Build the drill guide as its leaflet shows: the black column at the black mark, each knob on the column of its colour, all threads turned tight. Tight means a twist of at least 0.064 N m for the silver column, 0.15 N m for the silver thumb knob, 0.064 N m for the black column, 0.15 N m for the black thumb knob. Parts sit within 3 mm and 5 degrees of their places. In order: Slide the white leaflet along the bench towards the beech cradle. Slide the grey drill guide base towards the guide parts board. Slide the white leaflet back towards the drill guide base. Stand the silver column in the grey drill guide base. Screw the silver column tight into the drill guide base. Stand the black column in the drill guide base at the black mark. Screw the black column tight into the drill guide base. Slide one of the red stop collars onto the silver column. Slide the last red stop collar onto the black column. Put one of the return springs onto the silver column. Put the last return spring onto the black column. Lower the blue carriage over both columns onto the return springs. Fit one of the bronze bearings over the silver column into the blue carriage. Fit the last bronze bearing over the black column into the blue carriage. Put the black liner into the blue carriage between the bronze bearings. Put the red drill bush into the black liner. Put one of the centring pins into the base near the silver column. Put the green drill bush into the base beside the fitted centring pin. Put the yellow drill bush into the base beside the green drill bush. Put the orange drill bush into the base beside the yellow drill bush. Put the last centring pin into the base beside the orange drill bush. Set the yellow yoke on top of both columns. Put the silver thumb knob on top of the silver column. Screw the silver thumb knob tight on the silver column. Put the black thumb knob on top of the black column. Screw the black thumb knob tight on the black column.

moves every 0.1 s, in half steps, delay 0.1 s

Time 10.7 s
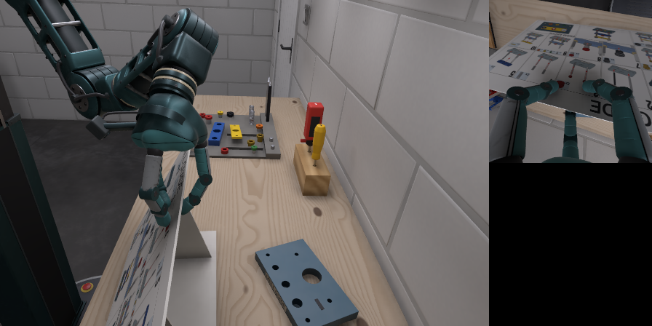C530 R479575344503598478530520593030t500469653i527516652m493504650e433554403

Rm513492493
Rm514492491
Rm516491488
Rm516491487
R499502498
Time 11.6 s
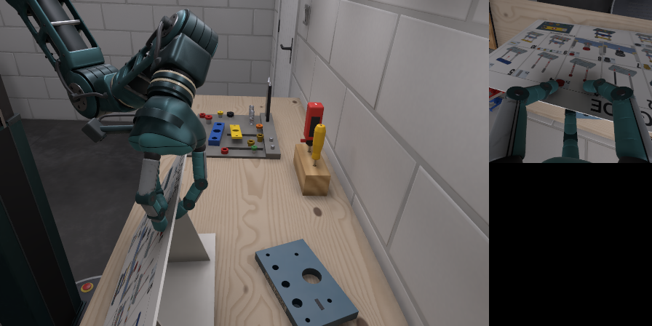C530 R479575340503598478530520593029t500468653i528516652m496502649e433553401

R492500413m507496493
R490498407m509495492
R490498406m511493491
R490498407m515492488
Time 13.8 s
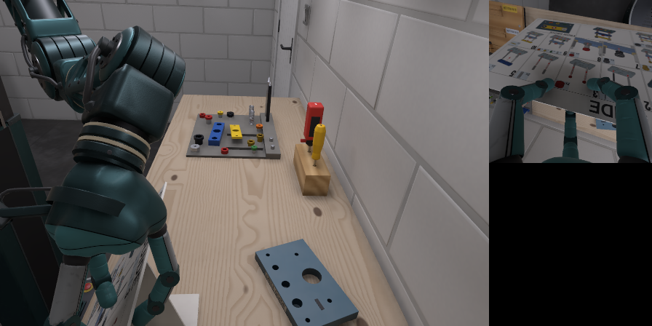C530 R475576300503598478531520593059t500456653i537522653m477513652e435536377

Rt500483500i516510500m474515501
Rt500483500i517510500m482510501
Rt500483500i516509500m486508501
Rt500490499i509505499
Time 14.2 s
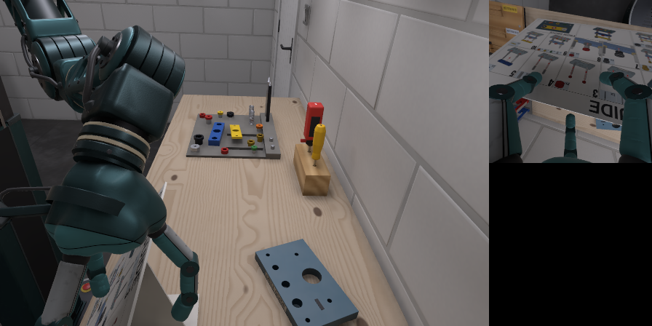C530 R475576300503598478531520593111t500435653i557533653m448530653e435536377

Rt500497499i503502499
Rt500502500i499499500
Rt500503500i497498500
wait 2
R500498500
hold
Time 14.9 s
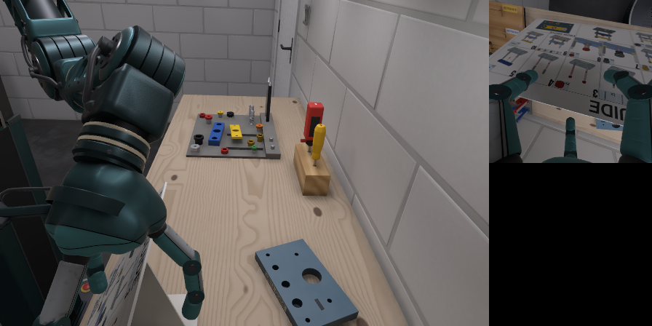C530 R475575300503598478531520593116t500434653i558533652m443533653e435535377

hold
R500498500
R500484500
R500466500
R500446500
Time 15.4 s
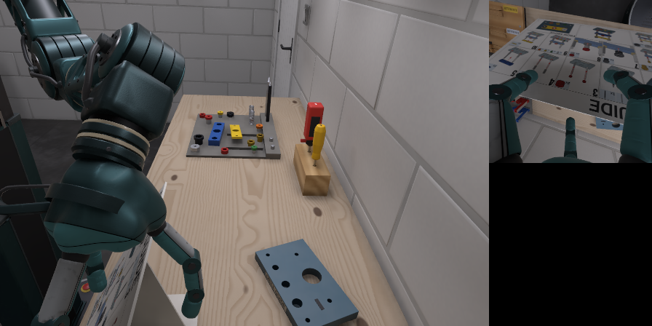C530 R475574300503598478530520593116t500434653i558533652m443533653e435535377

R501434502
R502442501499500498500
R509462504502504493500
R523478510508514483500
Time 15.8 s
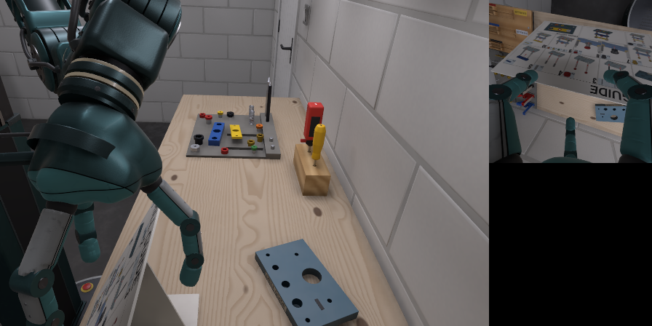C530 R475561301505597478531520593116t500434653i558533652m443533653e437531375

R543484516511522472500
R562488523517534461500
R573486526521544453500
R577480525522552451500
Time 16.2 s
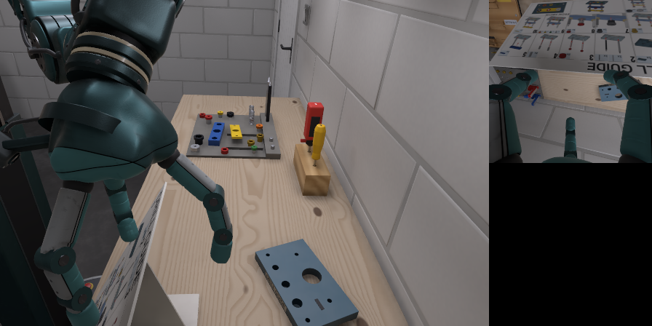C530 R484558304520597484548504587116t500434653i558533652m443533653e439527374

R574478524523554453500
R567476520523558455500
R562476515522560457500
R554476511523562461500
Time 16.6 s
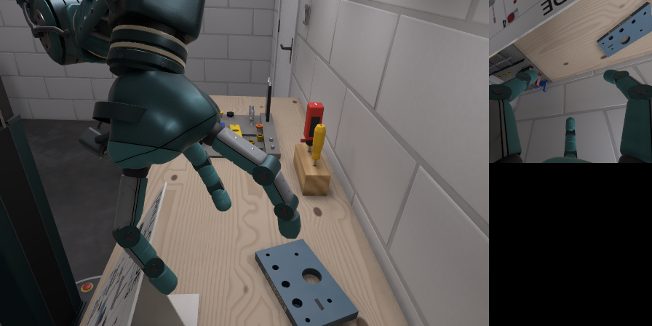C530 R503553309550585484577465554116t500434653i558533652m443533653e444518373

R550478510524564465500
R541480506522566467500
R534484505521568470500
R526486506522568474500
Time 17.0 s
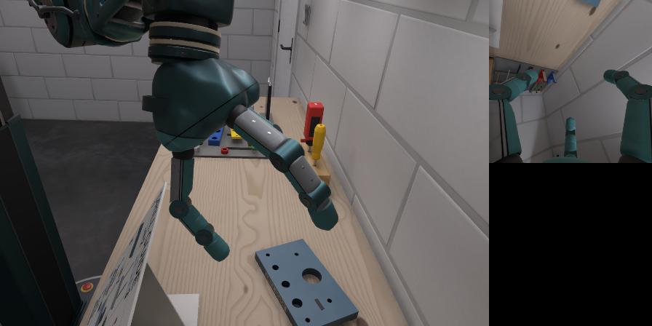C530 R513548311560574470579439507116t500434653i558533652m443533653e447513373

R520492505523568476500
R514496507523570477500
R509502510524570479500
R505508513524570481500
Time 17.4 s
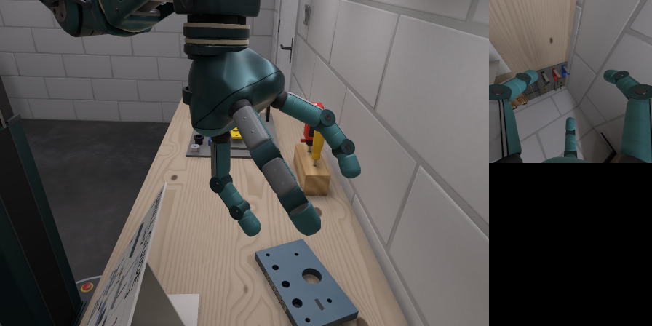C530 R517546312552571452558430459116t500434653i558533652m443533653e450510375

R503512518525572485500
R498516525525572485500
R497520530526570487500
R497526536528570487500
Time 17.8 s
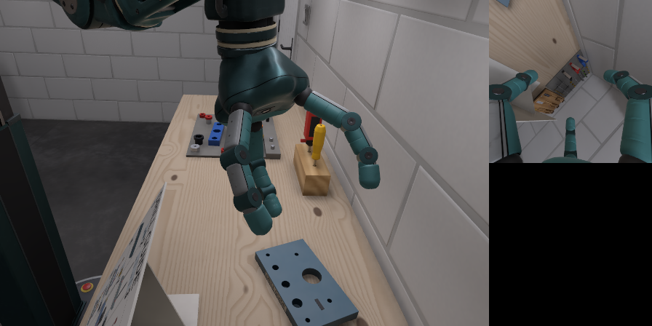C530 R517550316532576443518436425116t500434653i558533652m443533653e452509377

R498524542528572489500
R499532550530570488500
R504532557532570488500
R506534564534568489500
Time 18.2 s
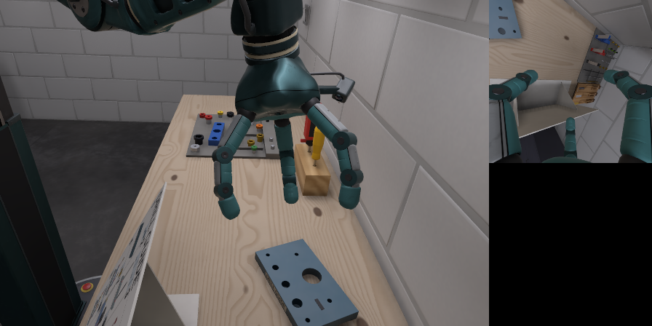C530 R516556326510586450470454416116t500434653i558533652m443533653e454511380

R512534571536566488500
R518534576538566488500
R522532577538564488500
R526530574539558490500
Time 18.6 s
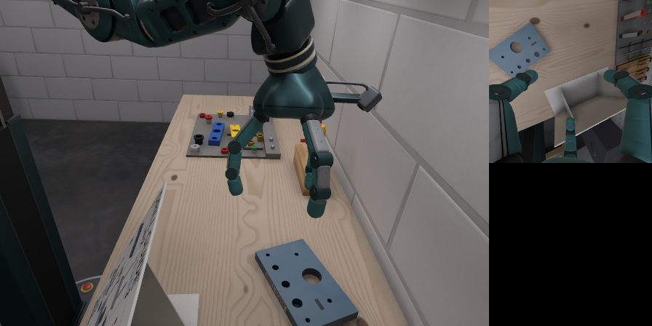C530 R519564343497596474428480434116t500434653i558533652m443533653e454516384

R526522568536550488500
R522516552527536491500
R515510533517522494500
R506504517510512497500
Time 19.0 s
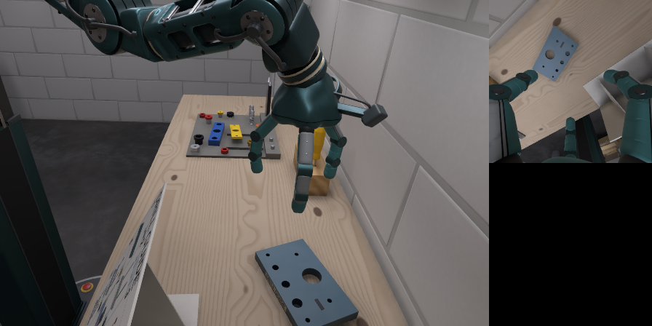C530 R524568355499600496410497457116t500434653i558533652m443533653e454519386

hold
R500500500
hold
hold
R500504500
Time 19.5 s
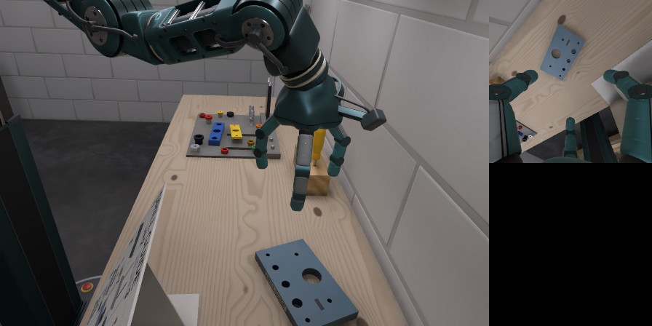C530 R525569358500600500408500462116t500434653i558533652m443533653e454520386

R500514500e500516500
R500526500e500530500
R500534500e500538500
R500542500e500542500
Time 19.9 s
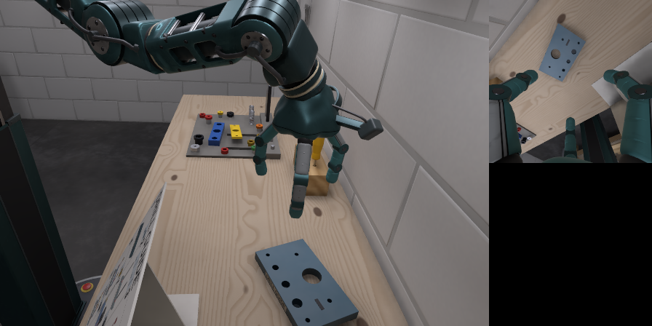C530 R525574358500600500408500462116t500434653i558533652m443533653e454525386

R500552500e498546501
R500556500e498548501
R500548500e498546501
R500544500e498544501
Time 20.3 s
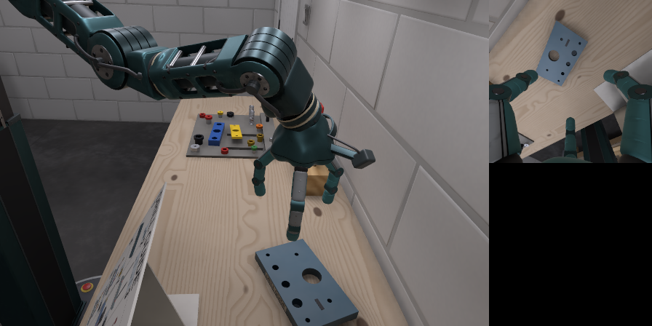C530 R525585358499600500408500462116t500434653i558533652m443533653e454535386

R500540500e500544500
R500544500e500544500
R500546500e500544500
R500542500e500544500
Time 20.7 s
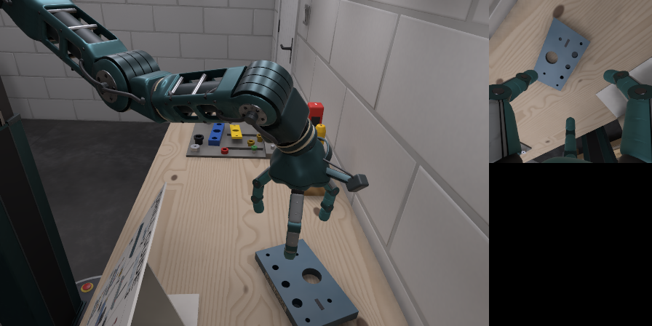C530 R525595358500600500408500462116t500434653i558533652m443533653e454545386

R500542500e500544500
R500544500e500546500
R500544500e500546500
R500544500e500546500
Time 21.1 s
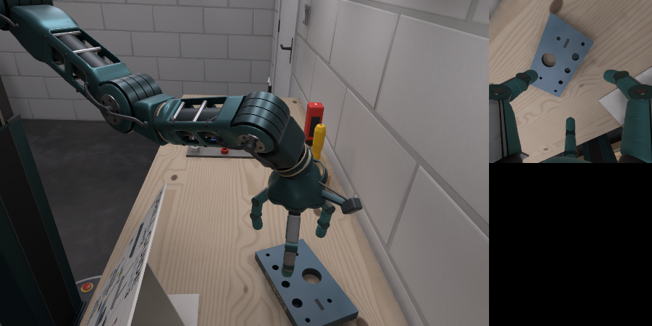C530 R525604358500600500408500462116t500434653i558533652m443533653e454555386

R500544500e500546500
R500546500e498546501
R500546500e500544500
R501544502e500544500
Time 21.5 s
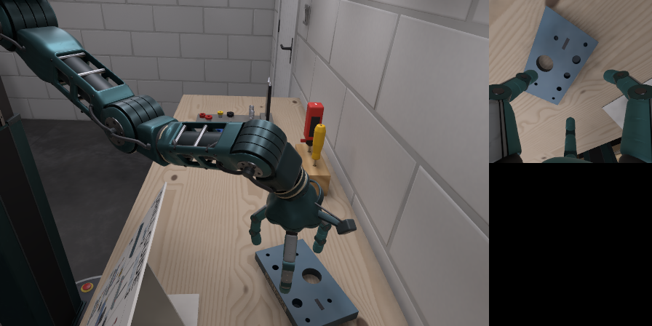C530 R525613358500600500408500462116t500434653i558533652m443533653e454562386

R501540502e500544500
R500536500e500542500
R500526500e500536500
R500514500e500522500
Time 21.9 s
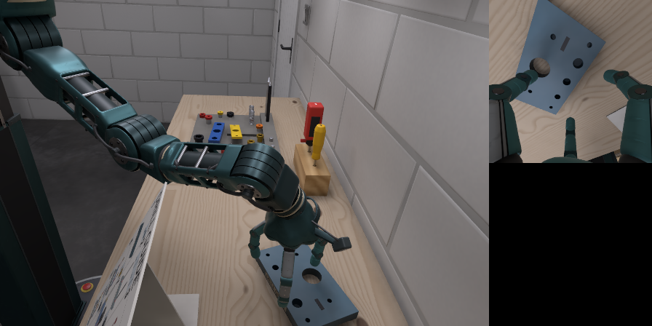C530 R525622358499600500408499462116t500434653i558533652m443533653e454572386

hold
hold
hold
hold
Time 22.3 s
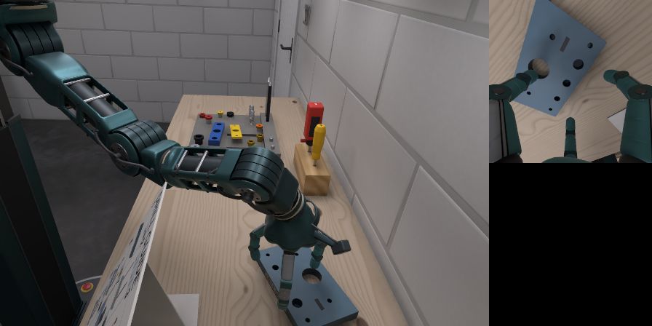C530 R525622358500600500408500462116t500434653i558533652m443533653e454574386

R502518501
R503532503
R503538505
R503538503499498498500
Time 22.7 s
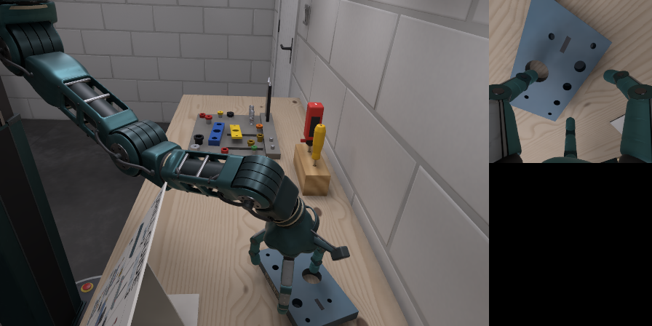C530 R526628358499600500408499462116t500434653i558533652m443533653e454575387

R501536502
R500528500
R500516500
R500504500
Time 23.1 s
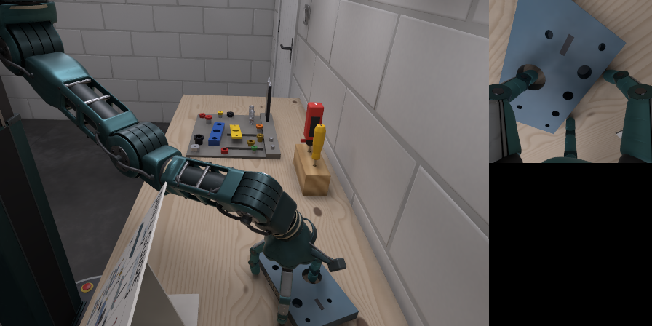C530 R526634358500600500408500461116t500434653i558533652m443533653e454576387

hold
hold
Rt500504500i495497500m504498500
Rt500509500i490494500m509495500
Rt500510500i489494500m510494500
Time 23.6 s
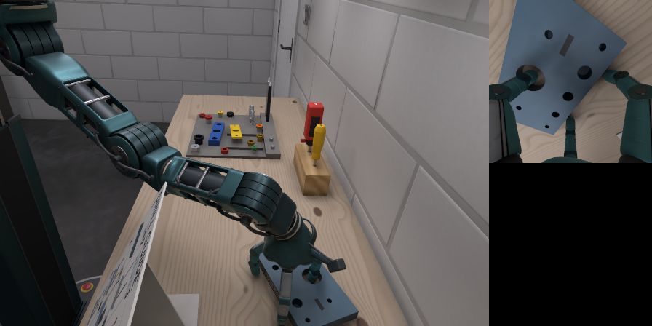C530 R526634358500600500408500461115t500435653i557533652m443533653e454576387

Rt500508500i489494500m510494500
Rt500505500i489494500m510494500
Rt500504500i490494500m510494500
Rt500506500i490494500m510494500
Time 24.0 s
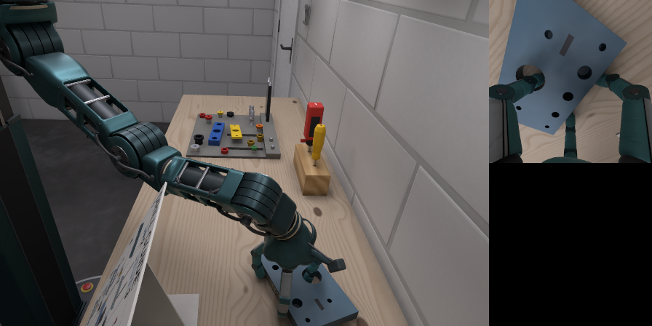C530 R526634358500600500408500461086t500446653i543525652m457525653e454576387

Rt500507500i495497500m505497500
Rt500499500i495497500m498501500
hold
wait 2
Ri495497500
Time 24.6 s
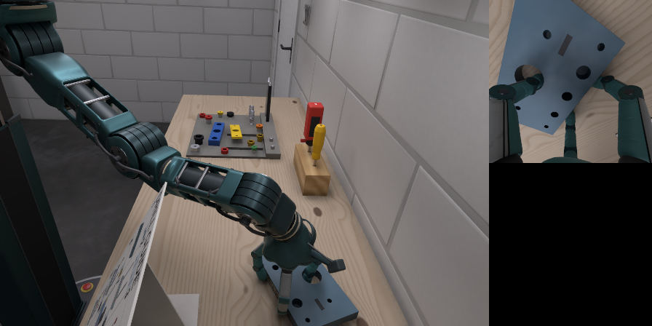C530 R525634358500600500408500461081t500446653i539522653m458524653e454576387

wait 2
Ri495497499
Rt500507500i491495498m508495499
Rt500519497i477487492m522487494
Rt500529494i465480485m534480487
Rt500531492i464479483m533481486
R502498508t500536491i466480484
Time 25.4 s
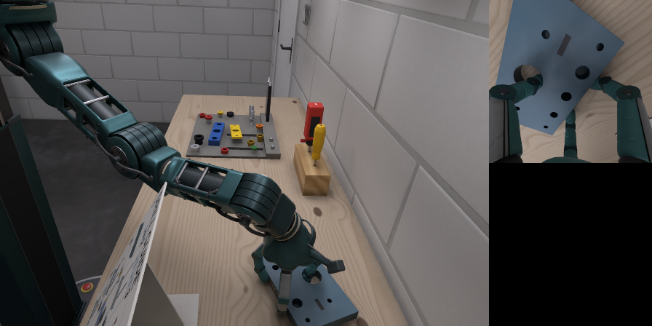C530 R525634358500600500408500461069t500446652i532519651m468519651e453577387

R503498518t500536492i470482486m525485489
R499498527i473483487m523485490
R496498540i474482487m523485490
R490498556i476482487m521485490
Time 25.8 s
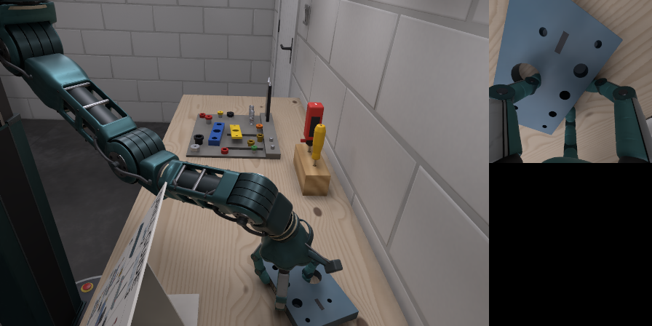C530 R524634358501600499407500462064t500445652i528516651m472516651e451582389

R484498574i472484485m525485487
R480498588
R476498597
R472498598m518490489
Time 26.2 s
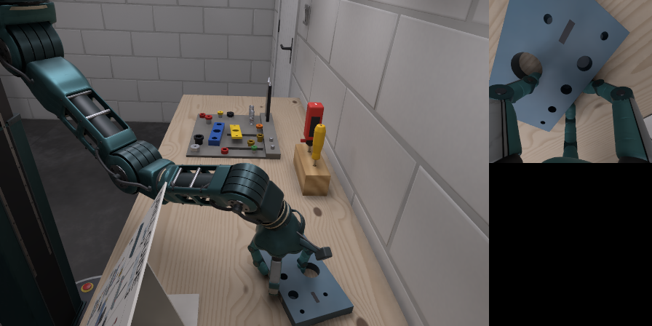C530 R521634368501600498407500464057t500441652i524514650m479512649e447593397

R470496597
R469498595
R467498595
R468496597
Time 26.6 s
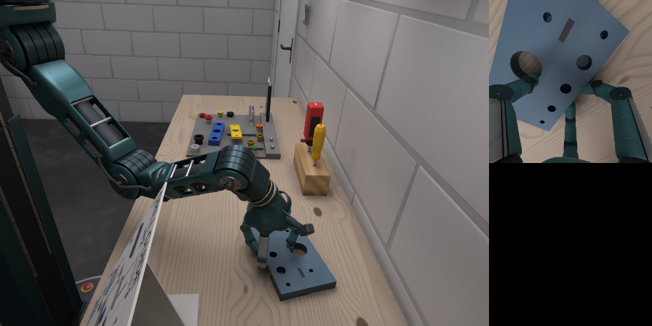C530 R516634383501600498406501466056t500440652i523513649m480511648e442602405

R468496599
R468498599
R469498595502486501500
R467496595
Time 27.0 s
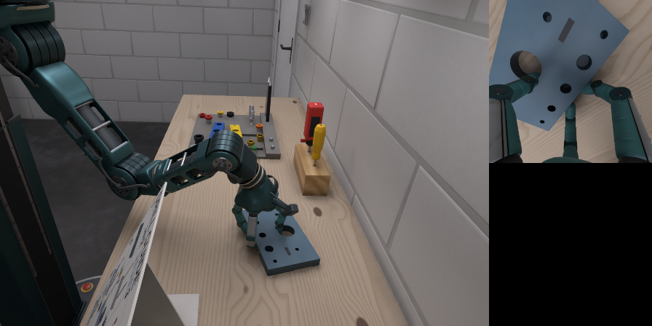C530 R511634398501600498406500466056t500440652i522513649m481511648e437608413

R467496595
R467496595
R466496598
R466496600t500542491i478487487m515491491
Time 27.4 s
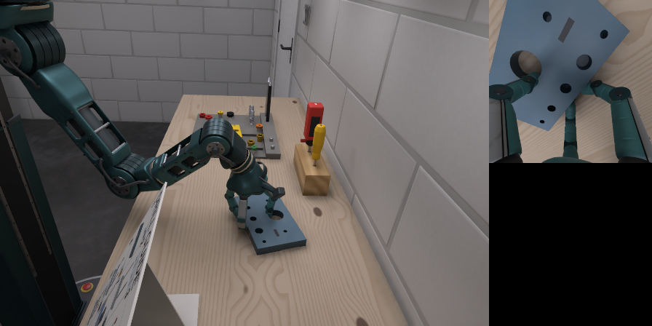C530 R506634410501600498406500466055t500440652i522513649m481511648e434611419

R468496597
R467496593
R468496593504486501500
R469496589
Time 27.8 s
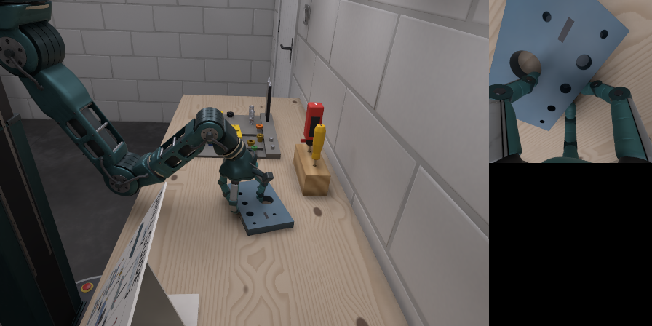C530 R501634426501600498406500466055t500440652i522513649m481511648e430615426

R471496580
R476496568502486501500
R480496557
R484496543
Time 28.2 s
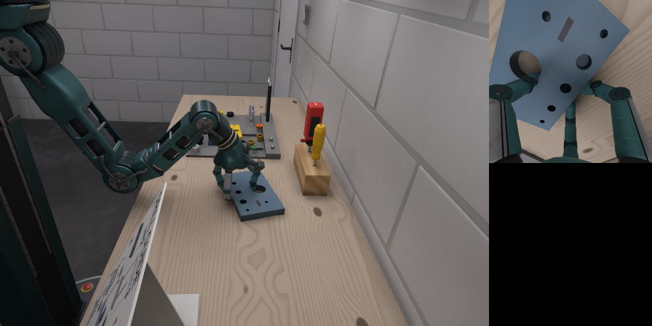C530 R496634437501600499406500465055t500439652i522512649m481511648e426616430

hold
hold
hold
hold
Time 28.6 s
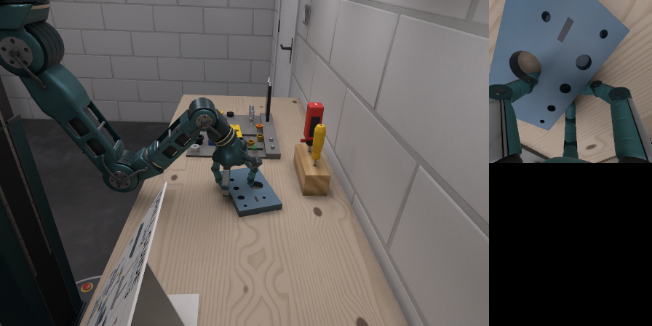C530 R495634441500600499407500464055t500439652i521512649m481511648e426616432

hold
R485496521502488499500
R476496525502486499500
R468496527502484501500
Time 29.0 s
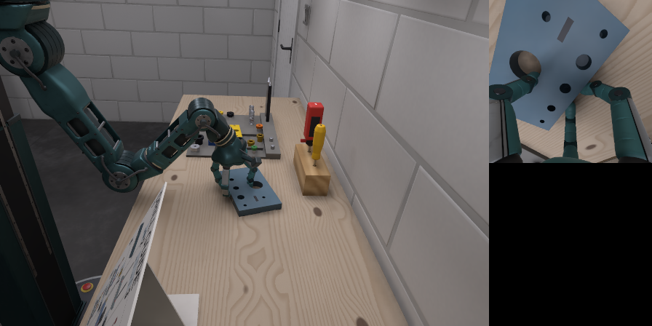C530 R494634441501600499407501463055t500439652i521512649m481511648e425617432

R463496526501484502500
R469494523
R476494519502488501500
hold
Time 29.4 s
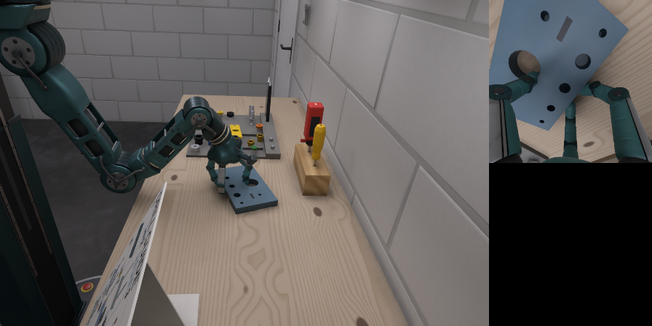C530 R491634443501600499408500460053t500439652i520511648m482510647e423618432

hold
hold
hold
hold
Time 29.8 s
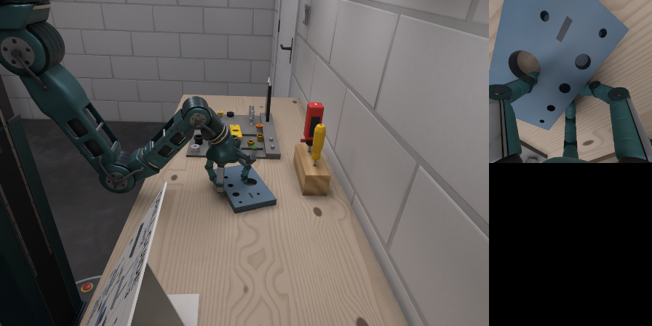C530 R490634444501600500409500459053t500439652i520511648m482510647e423618432

R490496511
Rt500533496i485491492m510494495
R492496510t500511500i495497498m504498498
R496496507t500499500i501500500m499500500
R501496504500494500500t500499500i501501500m499501500
R507496502500496500500t500499500i502501500m498501500
R513498501t500499500i502501500m498501500
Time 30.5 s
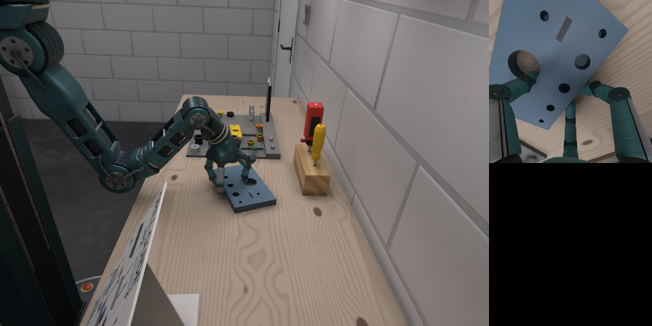C530 R490634444500600499409500459057t500436652i521512649m481511648e423617432

R516498498502498499500t500495500i508504501m493504501
R519498495501500498500t500489500i522513503m478513504
R521498493t500484500i537521502m462522503
R517500494500500500500t500491500i539522499m459524500
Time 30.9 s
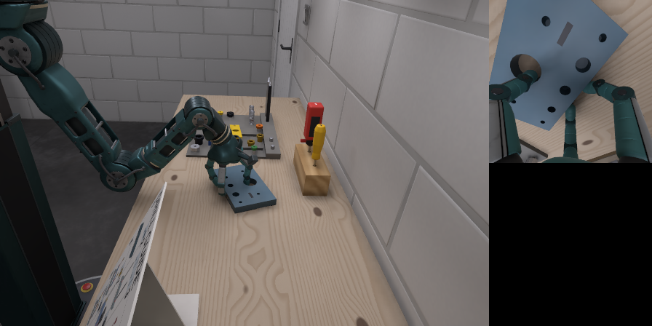C530 R492634443500600500409500459083t500429652i534520651m468519651e425617432

R509500496t500499500m479512499
R501494498t500504500i504502500m497501500
R500488500i493496502m506496502
R501480502t500503500i490494502m506497501
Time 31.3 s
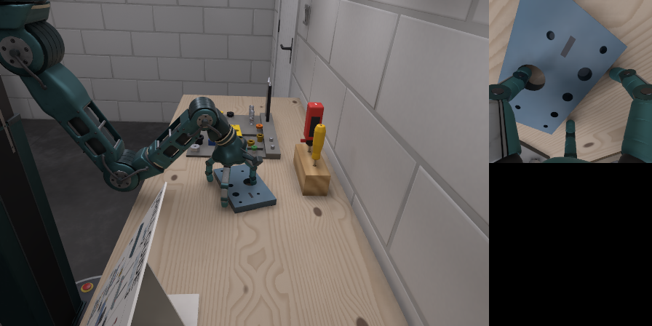C530 R494633442500600500409500459127t500425652i563536651m441534651e427616431

R501474502t500503500
R500472500t500504500
R500474500t500504500
R500484500t500504500
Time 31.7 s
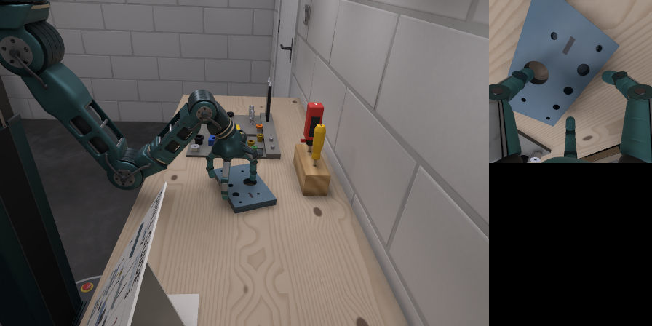C530 R494628442500600500409500459115t500430652i555532652m445532652e430614432

Rt500504500
Rt500505500
R500500500t500504500
R500498500
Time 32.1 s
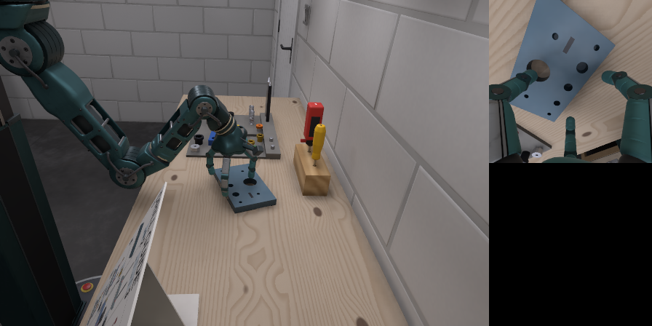C530 R494626442500600500409500459111t500435652i555532652m445532652e430614432

R500492500e498492501
R500480500e498480501
R500466500e498466501
R500454500e502458499
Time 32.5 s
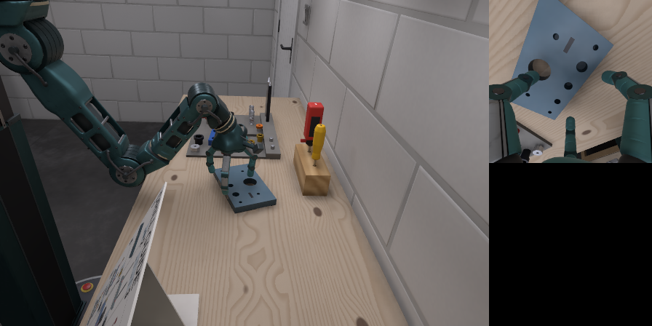C530 R494623442500600500409500459111t500436652i555532652m445532652e431610432

R500446500e506454500
R500450500e504456501
R500456500e500458500
R500462500e498460501
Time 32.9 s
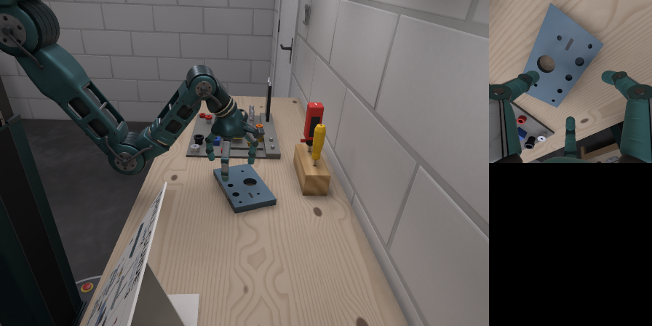C530 R494613442500600500409500459111t500436652i555532652m445532652e432602432

R500460500e498460501
R500458500e500458500
R500458500e498460501
R500458500e498460501
